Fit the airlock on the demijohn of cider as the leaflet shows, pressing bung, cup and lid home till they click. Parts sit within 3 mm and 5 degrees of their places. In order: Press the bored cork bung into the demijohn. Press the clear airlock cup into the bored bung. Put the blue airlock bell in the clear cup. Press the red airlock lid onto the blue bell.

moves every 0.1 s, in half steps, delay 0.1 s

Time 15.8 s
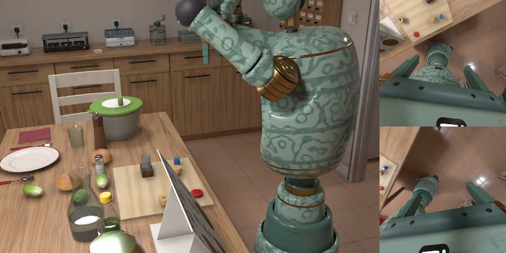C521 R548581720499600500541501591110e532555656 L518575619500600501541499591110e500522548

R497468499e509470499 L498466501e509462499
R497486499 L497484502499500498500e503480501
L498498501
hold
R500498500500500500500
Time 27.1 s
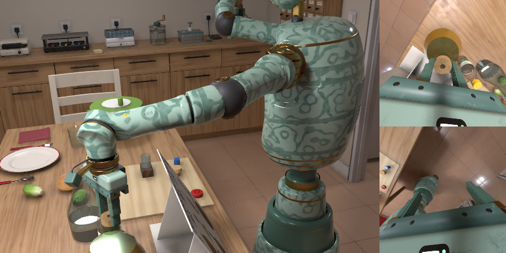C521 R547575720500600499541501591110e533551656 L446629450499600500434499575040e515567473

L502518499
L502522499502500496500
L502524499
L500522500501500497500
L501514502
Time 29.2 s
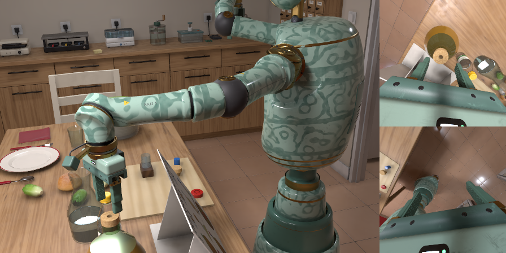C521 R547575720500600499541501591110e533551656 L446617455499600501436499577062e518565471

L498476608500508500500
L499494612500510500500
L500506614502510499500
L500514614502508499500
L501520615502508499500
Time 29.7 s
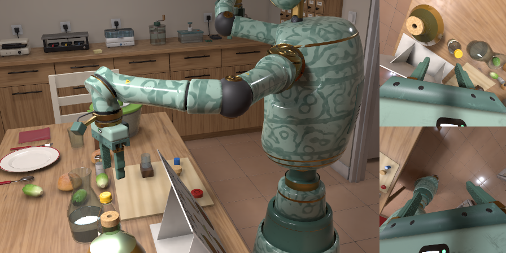C521 R547575720500600499541501591110e533551656 L446614483499600500442500582062e518565471

L501524613502510499500
Re498500501 L503528611502510499500e470488523
L502530610502510499500e464486525
L502532610502510499500e461486531
L503534609502508499500
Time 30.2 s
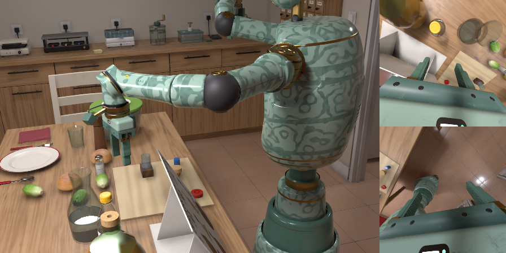C521 R547575720500600499541501591110e533552656 L446621511500600499449500586062e509563478

L503534609503508501500
L503536609503510501500
L503536609501510502500
L503538609500510500500
L505538608502508499500
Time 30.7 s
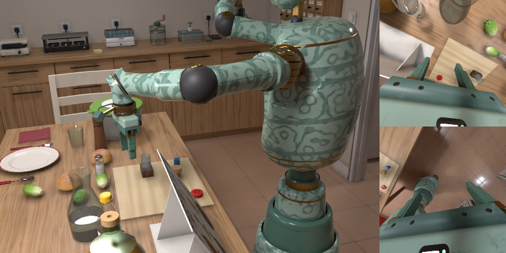C521 R547575720500600499541501591110e533551656 L447630539499600500456500590062e497562491

L505540608503508501500
L505538603501510502500
L505540603500510500500
L504540606500510500500
L504540606501508502500
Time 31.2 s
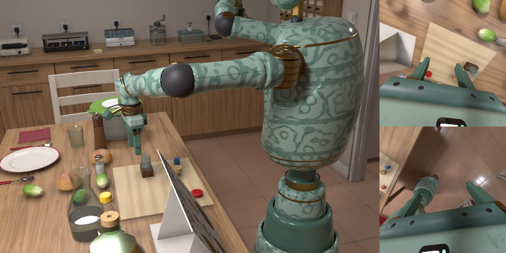C521 R547575720500600499541501591110e533551656 L448640567500600499464501593062e486566511

L506540605501508502500e475518592
L505542603501508502500
L505544603501510502500
L506546605501510502500
L506542598503508501500
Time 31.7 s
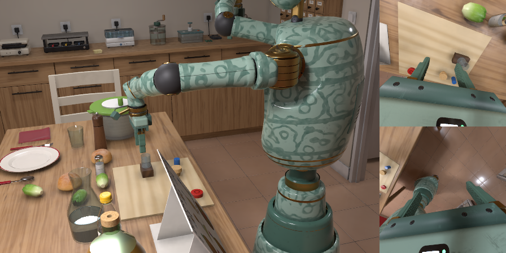C521 R547575720500600499541501591110e533551656 L449651594500600499471501596062e482573537

L505540586
L503534565501502502500
L503530544
L500520522
hold
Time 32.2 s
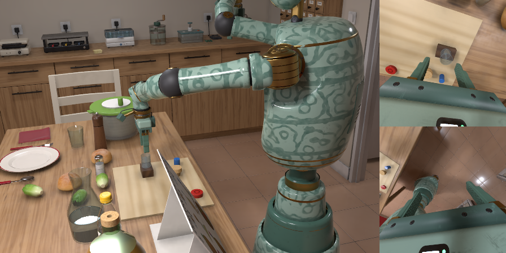C521 R547575720500600499541501591110e533551656 L451660612500600500474500597062e484580553

hold
hold
hold
L499512503
L499528506
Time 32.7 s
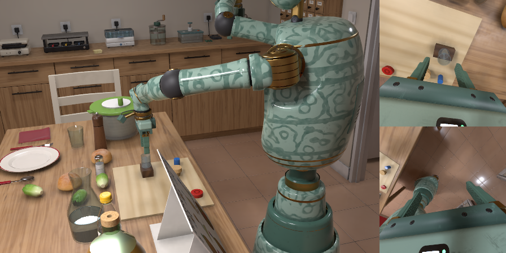C521 R547575720500600499541501591110e533551656 L450662612500600500474500597062e485581553

L500546507
L501554504
L501546502
L500528500
L500512500
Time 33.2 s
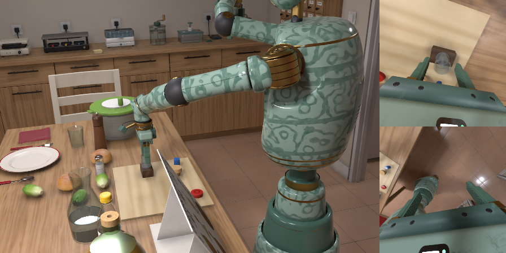C521 R547575720500600499541501591110e533551656 L450673613500600500474500597062e488589558

hold
hold
hold
L501498497500500500460
L502498499500500500460
L500500500500500500460
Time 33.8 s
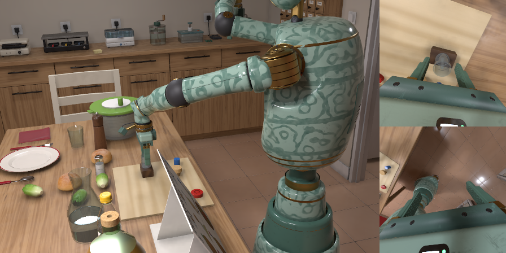C521 R547575720500600499541501591110e533551656 L450674613500600500474500597044e488589558

L500500500500500500463
hold
hold
L500492500
L500476500
L502460499e488468486
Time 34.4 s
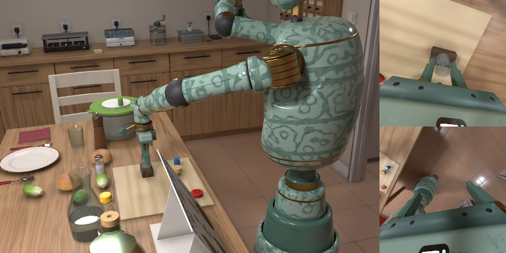C521 R547575720500600499541501591110e533551656 L450673613500600500474500596037e487588557

L503452501
L500448486
L500448461500496500500
L500446432500492500500
L499442413501492497500
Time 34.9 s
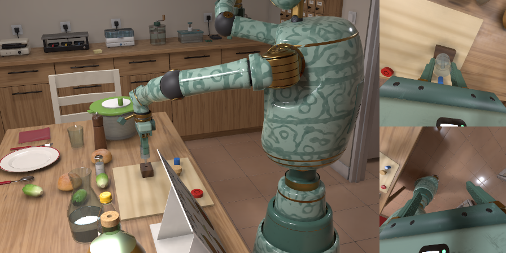C521 R547576720500600499541501591110e533551656 L450660608499600500472499596037e483577546

L499440406501492497500
L500438403499490498500
L502440402499490498500
L500442401499492498500e514456411
L499444399499492498500
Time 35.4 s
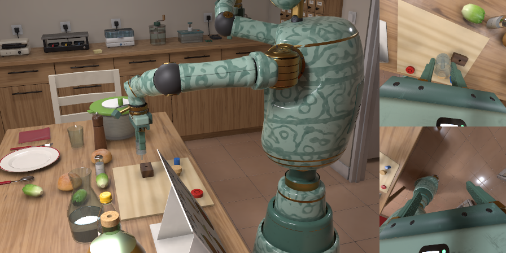C521 R547575720500600499541501591110e533551656 L449644584499600501465499594037e484566520

L499444399499492498500
L499444399499492498500
L499446399499492498500
L499446399499490498500
L498446397499490498500
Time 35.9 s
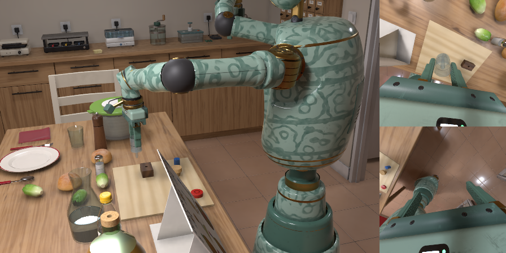C521 R547575720500600499541501591110e533551656 L449630558499600501458499591037e493560498

L499448399499492498500
L499450399497492499500
L500450396497492499500
L499452395499492498500
L499454395499490498500
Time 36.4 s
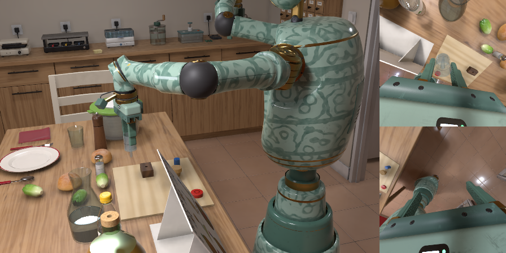C521 R547575720500600499541501591110e533551656 L448617531499600501451499587037e505559482

L499456395499492498500
L499456392497492499500
L499458392498492501500
L499460392498490501500
L498462390499490498500
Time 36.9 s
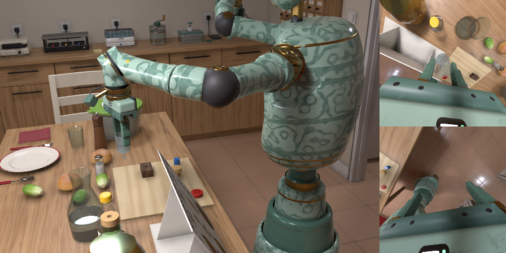C521 R547575720500600499541501591110e533551656 L447606504499600501445499583037e514561474

L498466390499492498500
L499470387497492499500
L500478386497490499500
L501484388497492499500
L501496388498492501500
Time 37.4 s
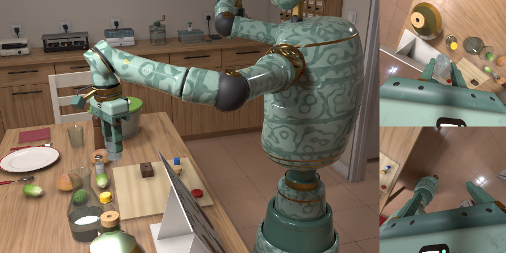C521 R547575720500600499541501591110e533551656 L447598476500600501438499579037e517562472

L501512388498492501500
L500530401497492499500
L501546422497494499500
L502548450
L502538474
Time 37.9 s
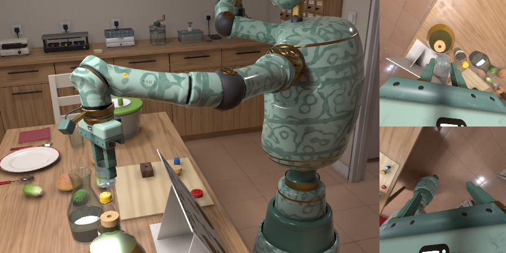C521 R547575720500600499541501591110e533551656 L447605452500600501434499575037e515562473

L502522492
L502508499
L502502499
hold
hold
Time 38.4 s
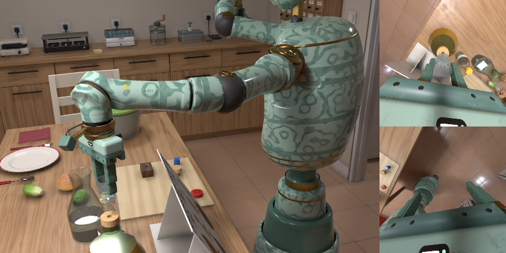C521 R547575720500600499541501591110e533551656 L447609450500600500434500575037e515563473

L500506500
L498514501
L500522500
L500528500
L502530499
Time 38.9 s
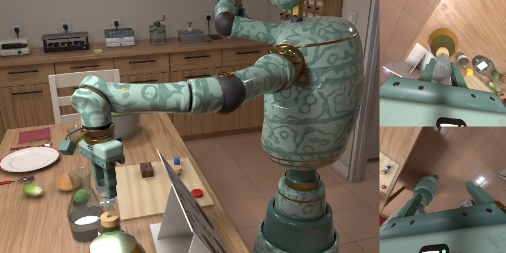C521 R547575720500600499541501591110e533551656 L446613450500600500434500575037e515564473

L500530500
L501526502
L501520502
L500516500
L500514500
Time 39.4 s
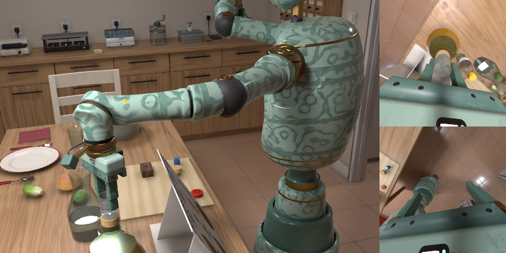C521 R547575720500600499541501591110e533551656 L446620450500600500434500575037e516566473

L500518500502500499500
L499526498
L499526498
hold
hold
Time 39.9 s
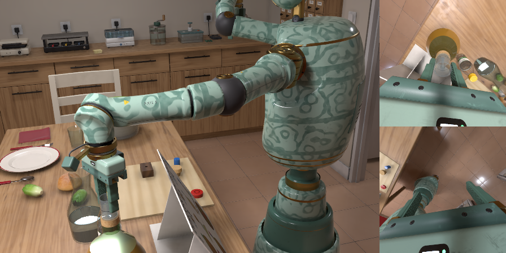C521 R548576720500600499541501591110e533551656 L446621450500600500434500575037e515566473

hold
L499526498503500498523
hold
hold
hold
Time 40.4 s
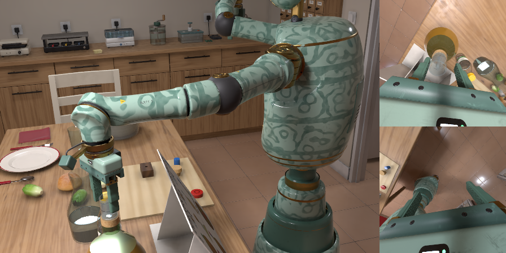C521 R547576721500600499541501591110e533552657 L446622451501600499434501575060e513566474

L503508493
L501476504
L500454507
L501442502
L502438499
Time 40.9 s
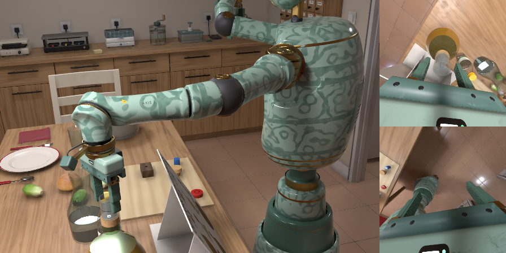C521 R547575720500600499541501591110e533551656 L446617450501600501434500575060e514565473

L505434514500504500500
L507432539500508500500
L514444570500510500500
L519460596500512500500
L520478607500512500500
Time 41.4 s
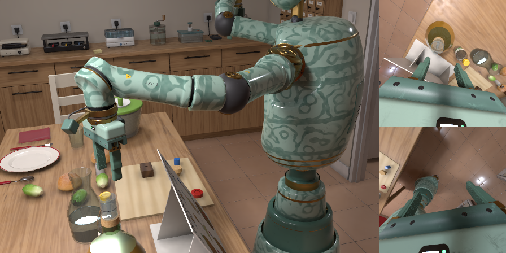C521 R547575720500600499541501591110e533551656 L449602463500600501439499579060e519564470

L520488615502510499500
L518498616501510497500
L518502616502512499500
L516506617502512499500
L516512617502510499500
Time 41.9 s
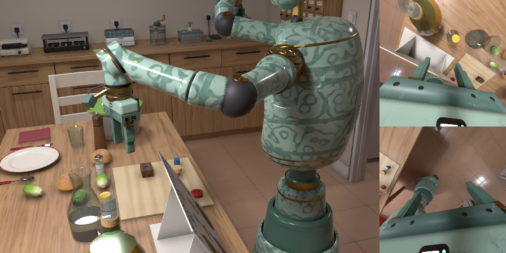C521 R547575720500600499541501591110e533551656 L453601492500600500447500585060e520565469

L515518615502510499500
L517522614502512499500
Re498500501 L517526614502512499500e469484521
L517532611502510499500
L516538610503510501500
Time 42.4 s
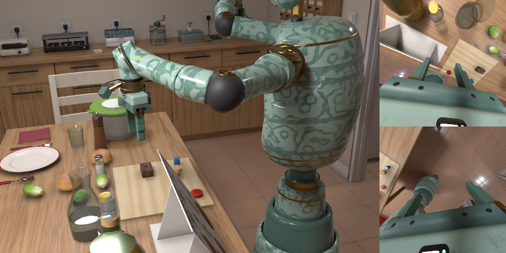C521 R547575720500600500541501591110e533551656 L457607521500600500455500590060e513562475

L520546607502512499500
L518546606502512499500
L520548605503512501500e452494547
L519552603503510501500e453496551
L520554600501510502500e449502561
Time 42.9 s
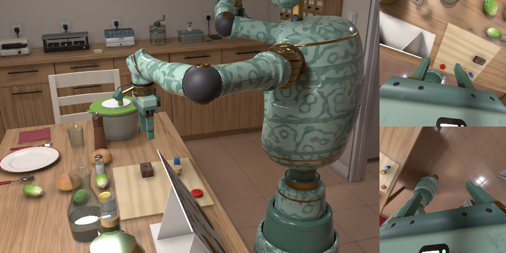C521 R547575720500600499541501591110e533552656 L462619548500600500464500593060e500561487

L521556599500512500500
L523558598503512501500
L523560598503512501500
L523562598501510502500
L523564598500510500500
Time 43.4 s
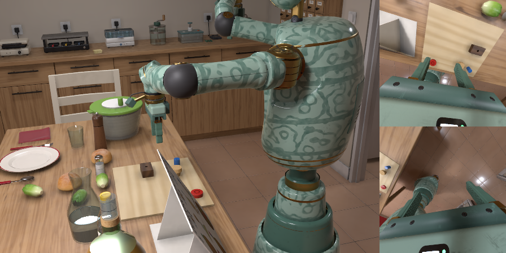C521 R547575720500600499541501591110e533551656 L467634574500600500474500597060e488565506

L523564595502512499500
L523566595503512501500
L525566594501512502500
L525566594501510502500
L525568594501512502500
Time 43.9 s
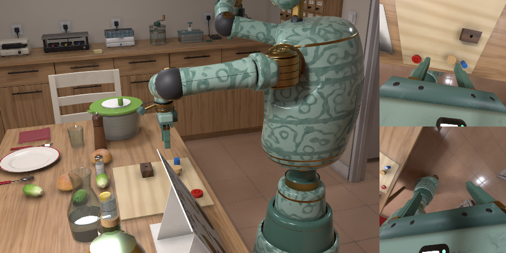C521 R547575720500600499541501591110e533551656 L473651598500600499483501599060e482574530

L524566592501512502500
L526566591503510501500
L523562581503508501500
L520558569
L514546549
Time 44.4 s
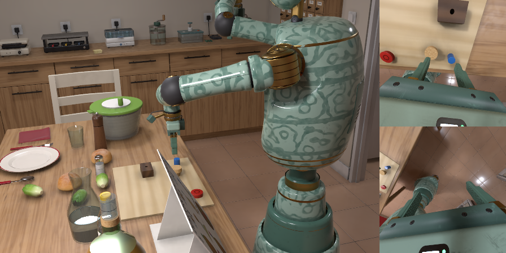C521 R547575720500600499541501591110e533551656 L479667619500600500491500600060e486586552

L510534529
L505518511
L502506503
hold
hold
L501516504
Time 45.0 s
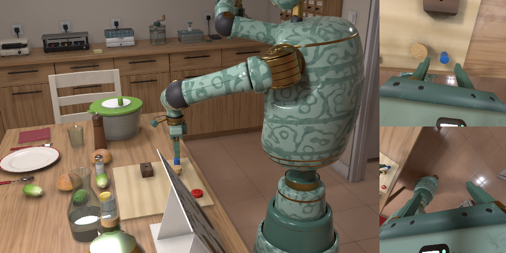C521 R547575720500600499541501591110e533551656 L480672623500600500491500600060e488590556

L500532507
L500538507
L499530503
L500516500
hold
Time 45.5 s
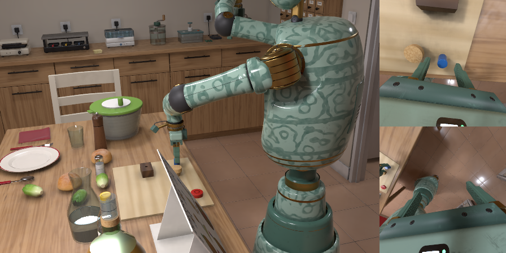C521 R547575720500600499541501591110e533551656 L480680625500600500491500600060e490595559

hold
hold
L502500499500500500460
L502500499500500500460
L502500499500500500460
L500498500500500500476
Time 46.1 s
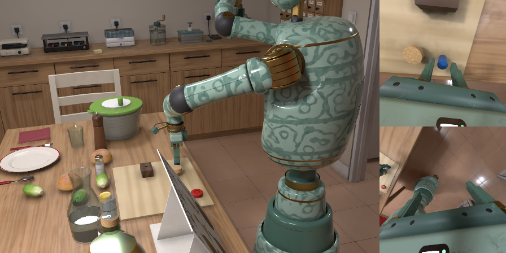C521 R547575720500600499541501591110e533551656 L480680625500600500491500600024e490595559

hold
hold
L502486499
L501466497
L494440485500498500500
L488420465500494500500e471442457
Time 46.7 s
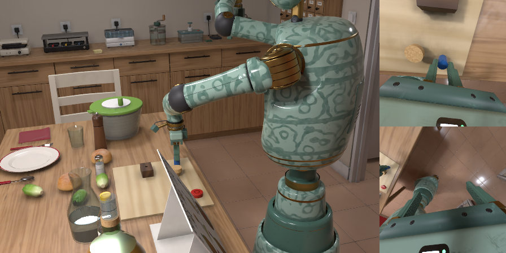C521 R547575720500600499541501591110e533551656 L480675624500600501491499600024e488591556

L481416443500490500500
L476420425499488498500
L472428413499488498500
L471434406499488498500
L470440402499488498500
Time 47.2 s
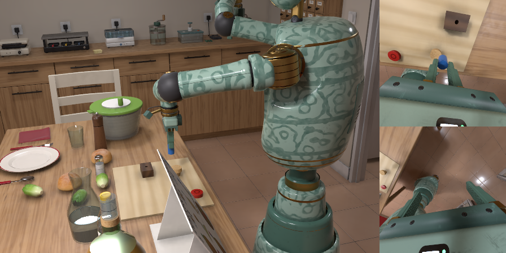C521 R547575720500600499541501591110e533551656 L474655607499600501482499598024e482576535

L470444402497490499500
L470444399497490499500
L472448398499490498500
L472450398499488498500
L472450398499488498500
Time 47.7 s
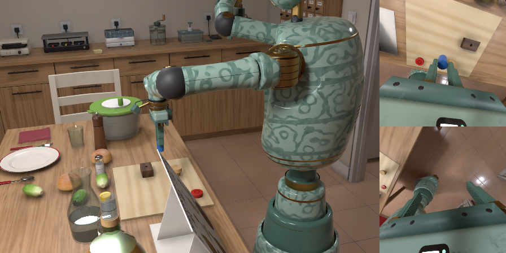C521 R547575720500600499541501591110e533551656 L465641581499600501473499596024e486567510

L475448399499488498500
L475448396499488498500
L476450393499490498500
L477450395497490499500
L477450395498488501500
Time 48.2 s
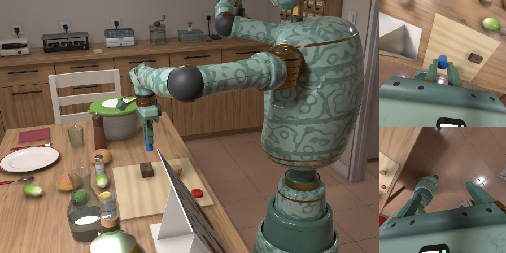C521 R547575720500600499541501591110e533551656 L458627555500600501463499593024e497563491

L477448395500488500500
L480450395499490498500
L482450394497490499500
L482450394497488499500
L483448393499488498500
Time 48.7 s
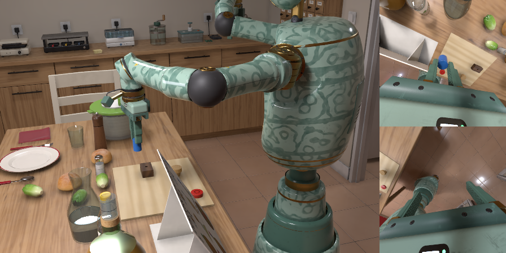C521 R547575720500600499541501591110e533551656 L453614528499600501454499589024e509562478

L486448394499488498500
L488450392498488501500
L488450392498490501500
L489452391499490498500
L491454390499488498500
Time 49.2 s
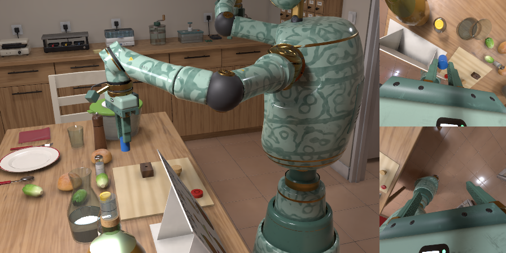C521 R547575720500600499541501591110e533551656 L449601500499600501446499584024e515562473

L493460386497488499500
L495466385498488501500
L498474386498490501500
L498488383498490501500
L498508383497488499500
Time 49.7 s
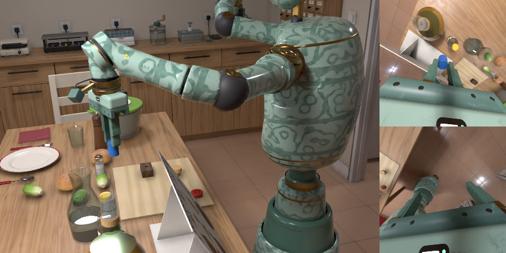C521 R547575720500600499541501591110e533551656 L447593471500600502438498578024e516561472

L499528395497490499500
L497544417
L499544445
L499536469
L501522487
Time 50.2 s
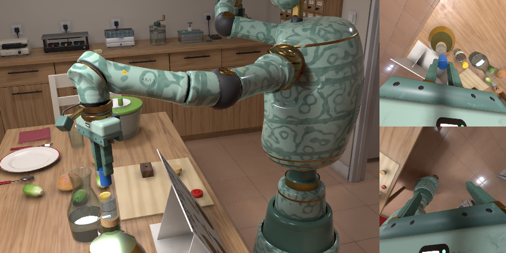C521 R547575720500600499541501591110e533551656 L446601450500600501434499575024e513562474

L502510496
L502502499
hold
hold
L501508502
L502516503
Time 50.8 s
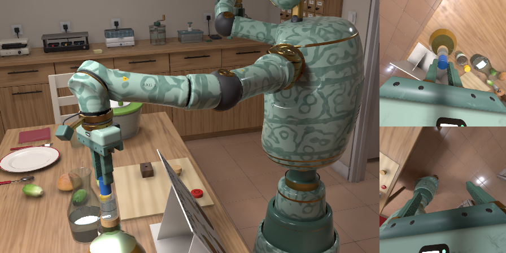C521 R547575720500600499541501591110e533551656 L446604450499600501434499575024e514563474

L503526501
L501530502
L501530502
L502528499
L502522499
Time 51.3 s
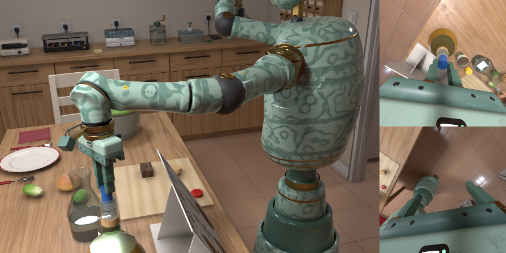C521 R547575720500600499541501591110e533551656 L446611450500600500434499575024e515565473

L502514499
L501506502
L501502502
hold
hold
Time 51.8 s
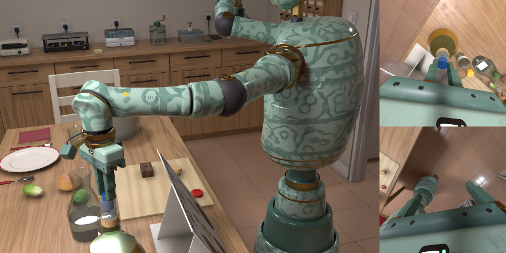C521 R547575720500600499541501591110e533551656 L446614450500600500434499575024e515565473

L500498500500500500540
L500498500500500500540
L500498500500500500524
hold
L502496499
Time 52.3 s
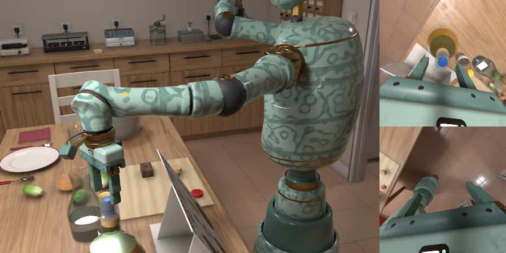C521 R547575720500600499541501591110e533551656 L446614450500600501434499575066e515565473

L504478502
L507458510
L521448534
L536450560500502500500
L551466579
